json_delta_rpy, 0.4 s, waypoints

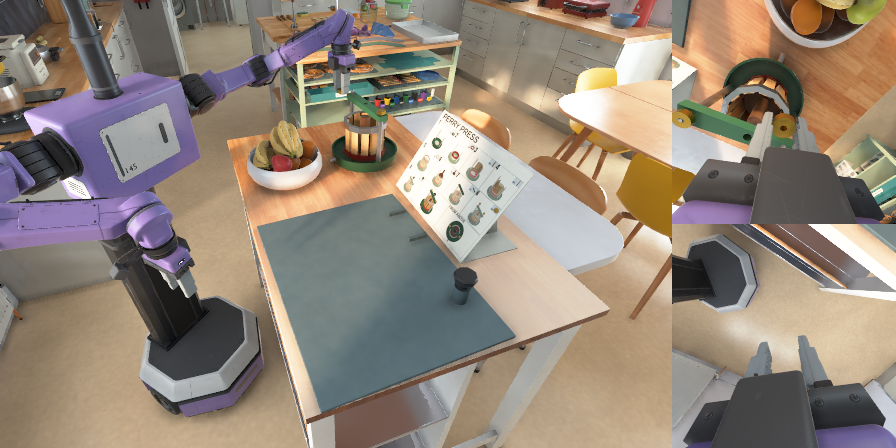R 440 -214 1033, 0 8 -100, 100 0 0, 38. L 352 655 1181, 0 -1 -100, -94 34 -1, 30. Base. Camera 1029 -525 1674, -40 66 -64, 86 51 -1

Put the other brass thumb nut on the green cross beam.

{"right": {"position": {"x": 0.2, "y": 0.0, "z": 0.0}, "rotation": {"roll": 0.2, "pitch": 0.2, "yaw": -0.1}}, "left": {"position": {"x": -20.3, "y": 83.3, "z": -1.6}, "rotation": {"roll": 0.7, "pitch": -0.1, "yaw": 0.0}, "grip": 0.22}}
